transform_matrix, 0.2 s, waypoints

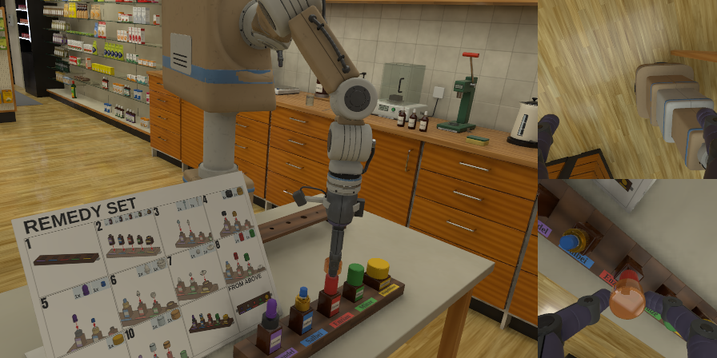R -34 -666 135, 0 0 -100, 61 79 0, 27, tips 0 -22 146, 0 21 146. L 345 322 418, 0 0 -100, 0 -100 0, 126, tips 0 75 146, 0 -74 147. Base. Camera -506 -1237 547, 46 82 -33, 88 -47 6
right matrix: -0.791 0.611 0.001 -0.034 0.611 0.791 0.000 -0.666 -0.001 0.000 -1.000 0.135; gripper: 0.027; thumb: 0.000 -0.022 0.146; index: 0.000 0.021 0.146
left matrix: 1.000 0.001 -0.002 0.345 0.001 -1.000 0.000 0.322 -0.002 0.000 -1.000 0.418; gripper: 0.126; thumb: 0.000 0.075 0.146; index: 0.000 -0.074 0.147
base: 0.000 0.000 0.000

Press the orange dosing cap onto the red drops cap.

right matrix: -0.790 0.613 0.002 -0.034 0.613 0.790 0.002 -0.666 0.000 0.003 -1.000 0.134; gripper: 0.012; thumb: 0.000 -0.005 0.139; index: 0.000 -0.004 0.136
left matrix: 1.000 0.001 -0.001 0.344 0.001 -1.000 -0.001 0.323 -0.001 0.001 -1.000 0.418
